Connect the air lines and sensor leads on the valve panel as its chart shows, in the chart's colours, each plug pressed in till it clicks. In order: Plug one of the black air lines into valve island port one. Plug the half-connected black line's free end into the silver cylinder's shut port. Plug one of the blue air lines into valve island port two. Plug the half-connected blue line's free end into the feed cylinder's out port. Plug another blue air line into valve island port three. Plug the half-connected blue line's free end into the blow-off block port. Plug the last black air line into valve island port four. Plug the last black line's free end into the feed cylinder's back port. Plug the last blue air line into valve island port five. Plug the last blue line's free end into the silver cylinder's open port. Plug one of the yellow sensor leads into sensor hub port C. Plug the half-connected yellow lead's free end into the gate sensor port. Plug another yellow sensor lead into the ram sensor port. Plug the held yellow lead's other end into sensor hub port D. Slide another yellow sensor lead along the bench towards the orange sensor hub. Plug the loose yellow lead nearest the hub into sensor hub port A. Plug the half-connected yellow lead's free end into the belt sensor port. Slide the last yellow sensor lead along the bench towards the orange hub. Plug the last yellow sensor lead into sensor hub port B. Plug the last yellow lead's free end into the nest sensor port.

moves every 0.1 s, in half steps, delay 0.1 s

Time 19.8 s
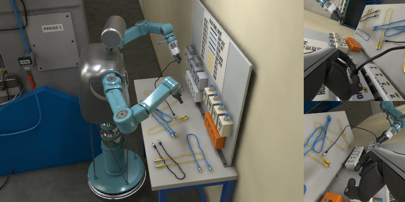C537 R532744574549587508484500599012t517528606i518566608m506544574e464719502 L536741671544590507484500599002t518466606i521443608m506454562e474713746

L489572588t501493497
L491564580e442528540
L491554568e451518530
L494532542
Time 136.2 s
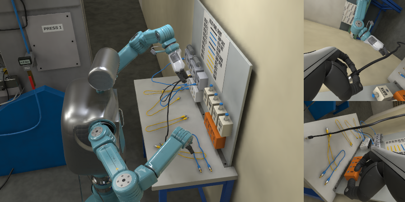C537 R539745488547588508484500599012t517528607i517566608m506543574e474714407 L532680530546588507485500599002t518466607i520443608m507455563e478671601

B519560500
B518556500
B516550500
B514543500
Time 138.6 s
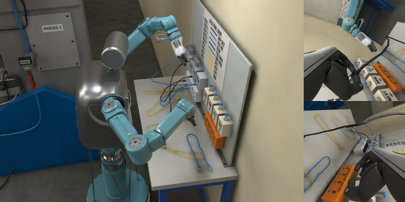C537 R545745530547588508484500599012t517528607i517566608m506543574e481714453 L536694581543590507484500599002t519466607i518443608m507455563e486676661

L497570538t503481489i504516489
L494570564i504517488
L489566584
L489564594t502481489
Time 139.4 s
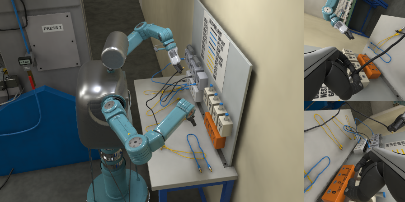C537 R545745530547588508484500599012t517528607i517566608m506543574e481714453 L533722611543590507484500599001t519465607i518443608m507455563e478694690

L488562596e440554562
L488562596t502483491i504516490e436554556
L488562596t501487493i503513492m500500499e430548549
L488562596t500490495i502510494e428542543
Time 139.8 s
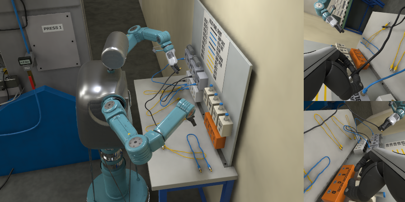C537 R545745530547588508484500599012t517528607i517566608m506543574e481714453 L530735631543590507485500599001t519465607i518443608m507455563e465706704

L489556586t500491496i502509495
L491546572
L494528542m500500501
L499510516
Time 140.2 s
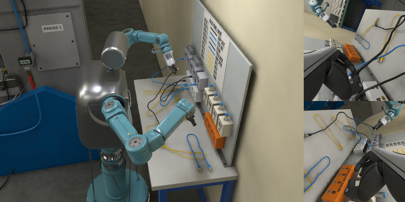C537 R545745530547588508484500599012t517528607i517566608m506543574e481714453 L528746648543590507484500599002t518466607i519443608m507455562e452714711

hold
hold
hold
hold
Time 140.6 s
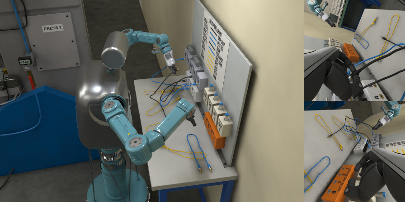C537 R545745530547588508484500599012t517528607i517566608m506543574e481714453 L528747648543590507484500599002t518466607i519443608m507455563e451715711

hold
hold
hold
hold
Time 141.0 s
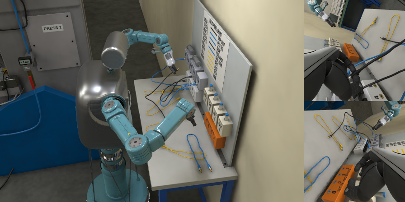C537 R545745530547588508484500599012t517528607i517566608m506543574e481714453 L528746648543590507484500599002t518466607i519443608m507455563e451715711

hold
hold
hold
hold
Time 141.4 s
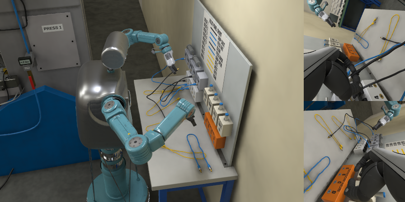C537 R545745530547588508484500599012t517528607i517566608m506543574e481714453 L528746648543590507484500599002t518466607i519443608m507455563e451715711

hold
hold
hold
hold
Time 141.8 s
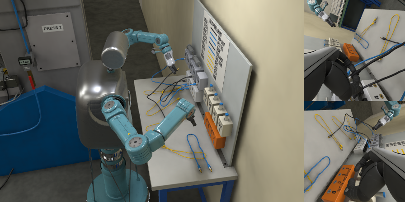C537 R545745530547588508484500599012t517528607i517566608m506543574e481714453 L528746648543590507484500599002t518466607i519443608m507455563e451715711

hold
hold
hold
R495518530498518498500
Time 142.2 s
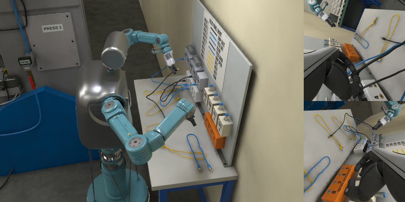C537 R545745530547588508484500599012t517528607i517566608m506543574e481714453 L528746648543590507484500599002t518466607i519443608m507455563e451715711

R490538560498536496500
R485548579498546496500
R483548585498548496500
R481552591498550494500e590494565 Le500500498
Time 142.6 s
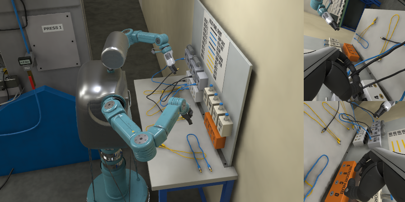C537 R544753541549587494509502600012t517528607i517566608m506543574e486713455 L528746648543590507484500599002t518466607i519443608m507455563e451715711

R482556597500554492500
R484556603500558492500
R484554607500560492500
R480556607498560492500
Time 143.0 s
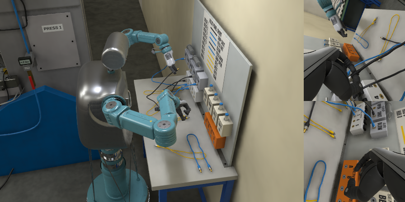C537 R540764560546585474547502588012t517528607i517566608m506543574e508712475 L528746648543590507484500599002t518466607i519443608m507455563e451715711

R480558605498560492500e571528703
R480560603496558492500e539536702
R480560601496558494500e509550692
R465560587494556496500e486574668
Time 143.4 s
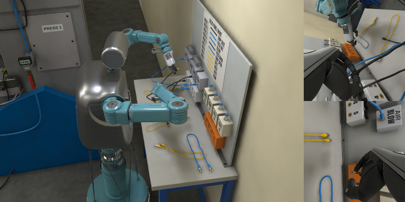C537 R536776581534582455579501561012t517528607i517566608m506543574e524718515 L528746648543590507484500599002t518466607i519443608m507455563e451714711

R444562566494554496500e469574643 L500500500
R423562537496544496500e466538615
R414562509498532496500e469502587
R434566494498520498500e476510553
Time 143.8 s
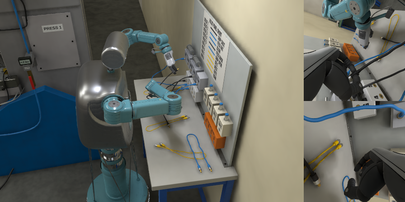C537 R523789592518580443595500530012t517528607i517566608m506543574e519730545 L528747649543590507484500599002t518466607i519443608m507455563e451714711

R464574493500510500500e481546523
R488562498e490552504
R498530500e496528498
R500506500
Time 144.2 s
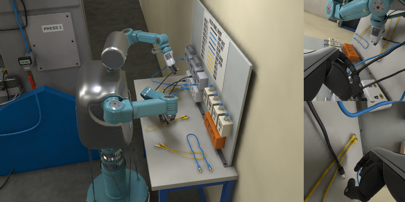C537 R516802591514580441597500523012t517528607i517566608m506543574e515737552 L528747648543590507484500599002t518466607i519443608m507455563e451714711

R500500500500500500500
R500500500
hold
R500498498502500502500t500502500i500497500
R502498494512500504500t500502499i500497499e511508470
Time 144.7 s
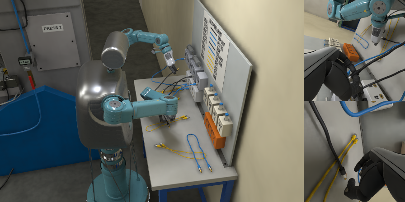C537 R516802591514580441597500523012t517528607i517566608m506543574e515738552 L528747649543590507484500599002t518466607i519443608m507455563e451714711

R504496488524500505500t500502500i500498500
R509496484532500507500t500502499i500498499
R509496482534498509500t500501500i500499500
R509498482534498509500t500501499i500497499
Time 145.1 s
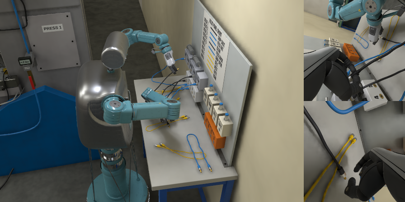C537 R517802590511588454597500524008t517530606i518564608m506543574e518738543 L528747648543590507484500599002t518466607i519443608m507455563e451714711

R507504486530500507500t500499500i500500501
R502522490522500505500i500501500e506508458
R500538494512500502500
R500544498
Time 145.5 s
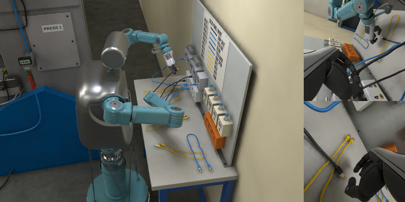C537 R518803588507596473597500524008t517530606i518563608m507543574e521739530 L528747648543590507484500599002t518466607i519443608m507455563e451714711

R502540500
R500526500
hold
hold
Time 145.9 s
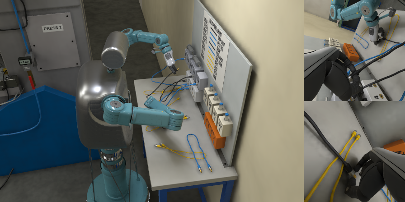C537 R518811587507597475597500524008t517530606i518564607m506544574e520743530 L528747649543590507484500599002t518466607i519443608m507455563e451714711

Rt500503501i500497501
Rt500505501i500496501
Rt500504500i500496500
Ri500495500
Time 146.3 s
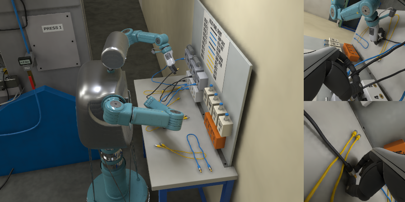C537 R518811587507597475597500524004t517534607i518561608m507544574e520743530 L528747649543590507484500599002t518466607i519443608m507455563e451714711

Rt500502499i500495500
hold
Rt500502500i500496500
Rt500502500i500496500
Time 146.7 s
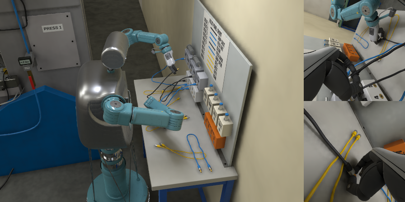C537 R518811587507597475597500524000t517536606i519556607m507544574e520743530 L528747648543590507484500599002t518466607i519443608m507455563e451714711

Rt501498500i500499500
Rt501501498i501498498m500500499
Rt501505497i501496497m500500497
Rt501506496i501495497
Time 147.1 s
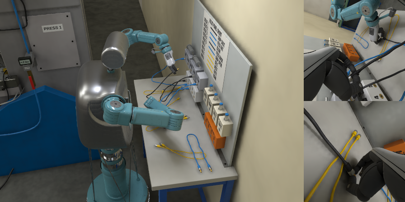C537 R518811587507597475597500524000t518536606i519555607m507544573e520743530 L528747648543590507484500599002t518466607i519443608m507455563e451714711

R502500496t501506497i501495498m500500497
R505500480m500500497
R509498462t500503499i500497499m500500497
R512498452t500501500i500499500m500500497
